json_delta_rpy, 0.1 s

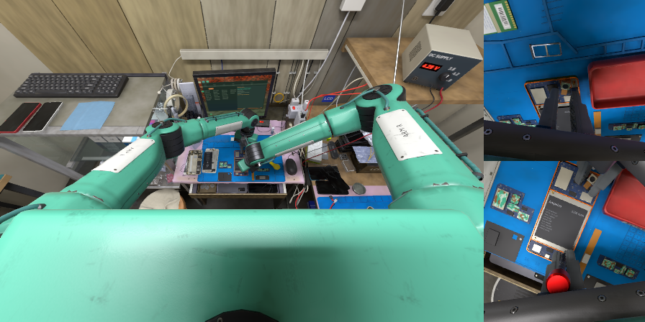R 490 -24 55, 22 15 -96, 54 -84 -1, 6. L 602 -13 28, -22 9 -97, -34 -94 -1, 16. Base. Head 0 60. Camera 122 -1 765, 50 0 -87, 0 -100 0

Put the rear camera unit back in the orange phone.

{"right": {"grip": 0.00}, "left": {"position": {"x": 0.1, "y": -0.5, "z": -0.5}}}
